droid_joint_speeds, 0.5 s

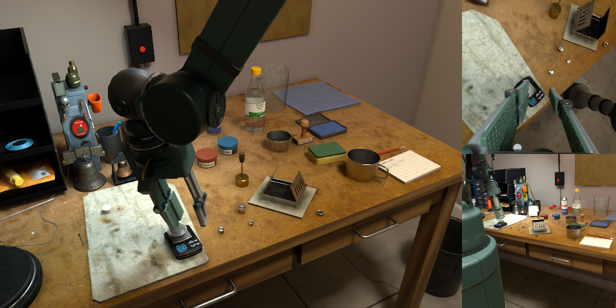R joints -40 35 148 -12 98 77, 600 401 868, 3 -25 -97, -60 -78 18, 50. Torso joints 191. Camera -50 590 1426, 78 -35 -52, -42 -91 -1

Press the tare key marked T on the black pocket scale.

[-0.09, 0.12, 0.04, -0.27, 0.36, 0.41, 0.70, 0.000]
